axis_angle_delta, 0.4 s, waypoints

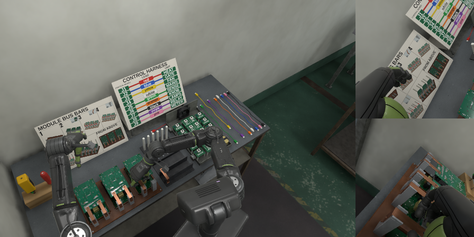R 438 -65 98, 0 7 -100, 21 98 7, 12, tips 17 28 107, 18 66 108, 6 44 74, -10 40 65, -22 40 58. L 618 75 381, -1 0 -100, -70 71 0, 96, tips 15 22 118, 21 -115 119, 4 -115 120, -13 -116 116, -28 -113 96. Base. Camera -29 294 1339, 37 -51 -78, -77 -64 5

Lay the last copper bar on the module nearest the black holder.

right position: -0.2 -0.6 1.5; thumb: 0.0 0.0 0.0; index: 0.0 0.0 0.0; middle: 0.0 0.0 0.0; ring: 0.0 -0.1 0.0; little: 0.0 0.0 0.1
left position: 0.0 0.0 0.0; thumb: 0.0 0.0 0.0; index: 0.0 0.0 0.0; middle: 0.0 0.0 0.1; ring: 0.0 0.0 0.0; little: 0.0 0.0 0.0
base: 0.0 0.0 0.0
